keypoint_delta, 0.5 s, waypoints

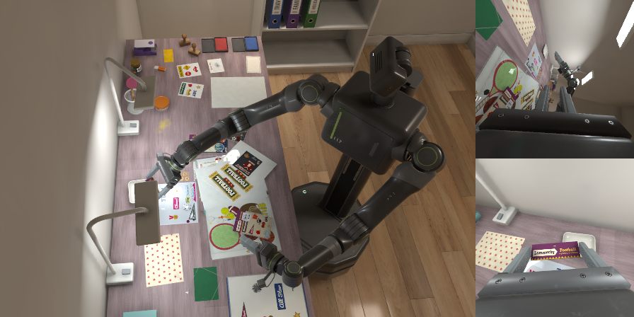R -257 1464 848, -64 67 -36, -45 4 89, 96. L 95 1387 591, -75 20 63, -18 -98 11, 20. Camera 1596, 4 83 56, 100 -5 0

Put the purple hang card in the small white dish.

R447546521454506543511494554 L500500500
